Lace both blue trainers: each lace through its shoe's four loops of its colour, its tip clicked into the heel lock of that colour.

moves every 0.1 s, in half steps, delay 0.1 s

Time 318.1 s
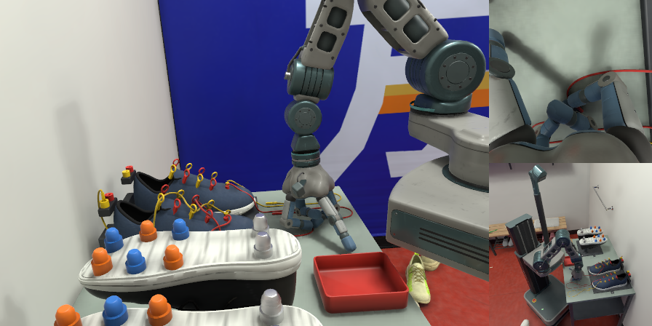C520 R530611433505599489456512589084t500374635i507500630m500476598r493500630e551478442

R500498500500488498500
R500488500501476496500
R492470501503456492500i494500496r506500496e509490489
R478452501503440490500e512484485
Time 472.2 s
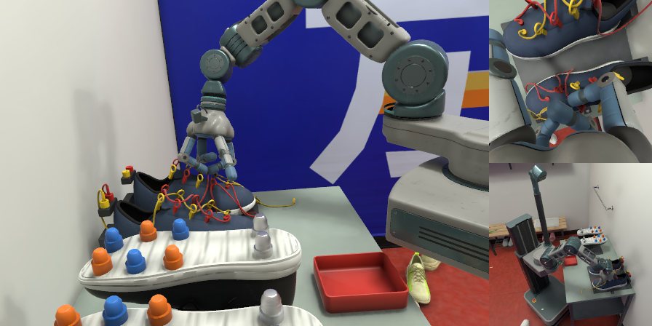C520 R471583456483593468448519583084t500374636i507500631m500477598r492500632e537482459

R494500511527504512500
R495500509536504517500
R495500509534504517500e528476459
R495500509524502513500
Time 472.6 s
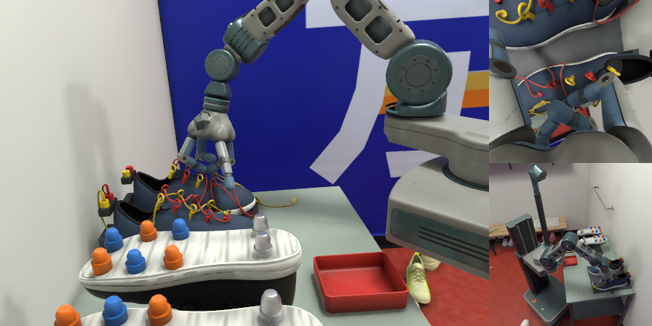C520 R469583459474596487449497586084t500374636i507500631m500477598r492500632e540477453

R495504507517502508500
R496508501513502506500
R496510499507502505500
R498508500504502503500
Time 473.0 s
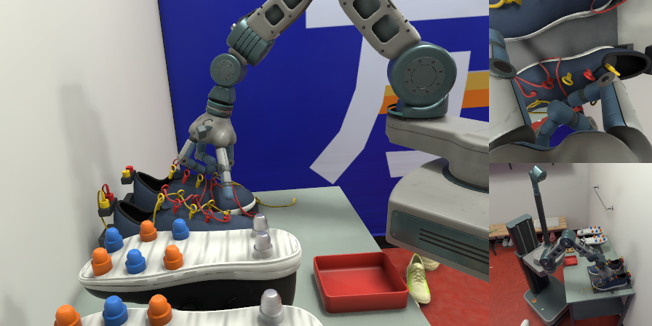C520 R468584460467594499451484586084t500374636i507500631m500477598r493500631e543476449

R500504500
hold
hold
Ri500500501r496500503
Ri500500501r498500500
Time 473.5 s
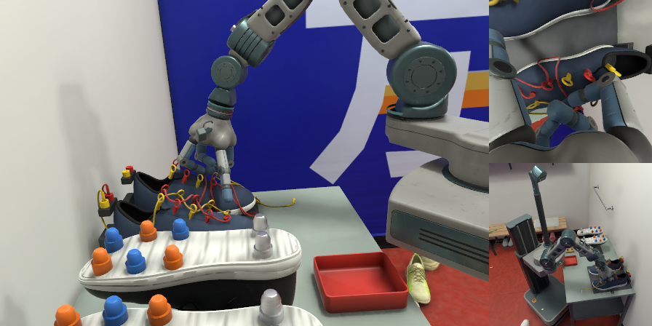C520 R468585460467594501452482586084t500374636i507500631m500477598r493500631e543475448

Ri501500500r496500503
Ri500500499r496500503
R500504500
Rr496500503
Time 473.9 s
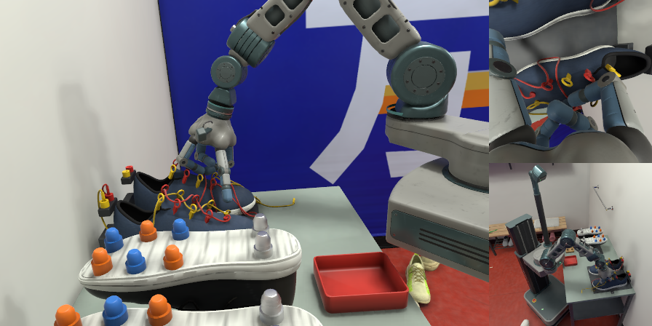C520 R468585460467594501452482586084t500374636i508500631m500477598r491500631e542475448

hold
Rr496500503
hold
Rr496500503
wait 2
R500504498r490500507
R500502498
R501498496r490500507
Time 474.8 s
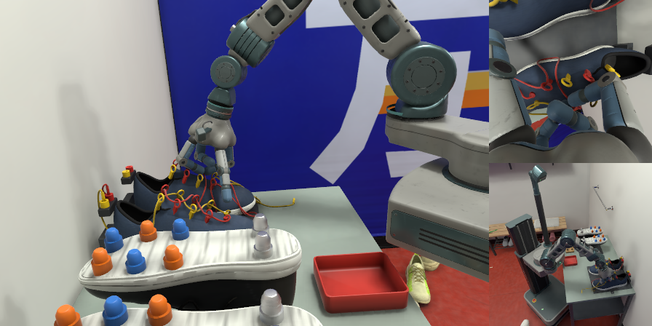C520 R468585460467594501452482586084t500374636i508500631m500477598r489500632e542475447

R504492497r489500507
R512480500493498505500r489500507
R520470505488494513500r489500506
R524464519474488527500r488500506
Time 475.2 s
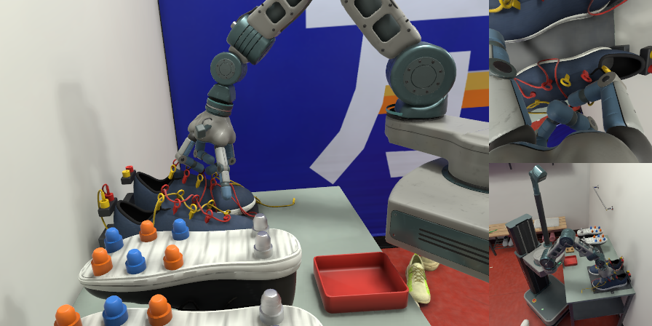C520 R468582459465594499451483586084t500374636i508500631m500477598r480500638e545474448

R524460529463484539500r488500505
R523468541454482544500r488500505
R519478543452482546500r488500504
R509490536461486537500r492500504
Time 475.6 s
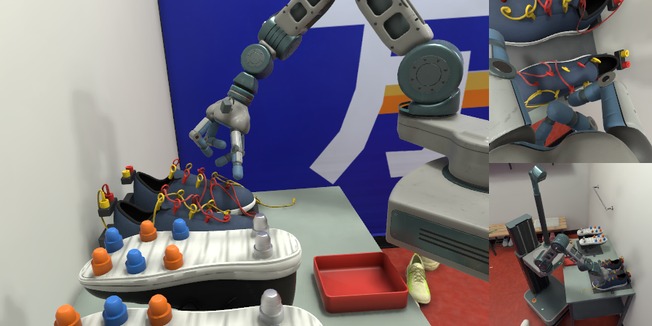C520 R473574464446580474446491584084t500374636i508500631m500477598r466500644e556475462

R505498527474492527500r495500503
R501500510486496514500r497500503
R501502504r497500503
Rr497500503
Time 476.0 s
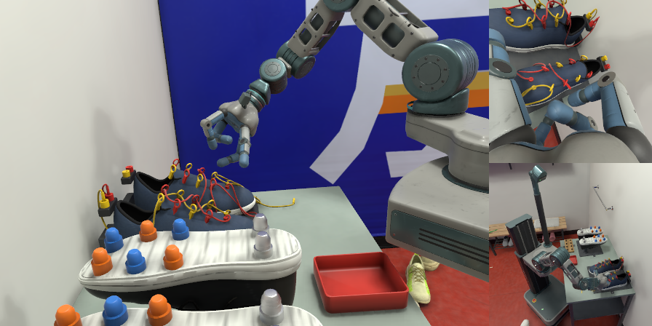C520 R473573469434561456442497581084t500374636i508500631m500477598r458500649e558485478

Rr496500503
Rt500517514i510500496m500510510r512500490
Rt500558530m500535524r523500477
Rt500599527i509500496m500539526
